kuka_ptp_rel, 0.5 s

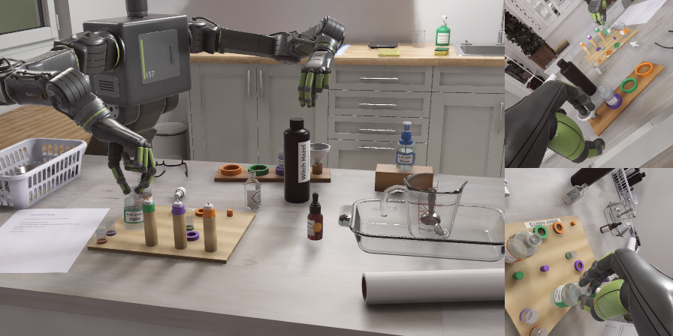R joints 73 76 -67 70 104 -59 -65, 535 -544 110, 24 -25 -94, 70 71 -1, 8, tips 15 35 124, 24 59 126, 6 57 125, -10 40 63, -21 39 57. L joints 79 29 -63 72 104 -69 -40, 578 58 166, 5 -20 -98, -23 95 -21, 46, tips 15 -16 124, 24 -77 125, 6 -77 125, -10 -41 66, -21 -39 60. Torso joints 420. Base. Camera 1357 -1278 512, -56 76 -32, 81 58 -3

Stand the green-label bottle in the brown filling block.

R: PTP_REL {A1 0.27, A2 0.83, A3 -0.38, A4 11.80, A5 -7.55, A6 2.30, A7 14.49}
R: GRIP(0.0)
R: SET_thumb({thumb_x 1.6, thumb_y 5.9, thumb_z -3.0})
R: SET_index({index_x -0.7, index_y -4.7, index_z -1.9})
R: SET_middle({middle_x 0.2, middle_y -3.6, middle_z -1.9})
R: SET_ring({ring_x 0.1, ring_y 0.0, ring_z -3.9})
R: SET_little({little_x 0.1, little_y 0.8, little_z -3.9})
L: PTP_REL {A1 0.01, A2 -0.05, A3 -0.02, A4 -0.05, A5 -0.01, A6 0.00, A7 0.00}
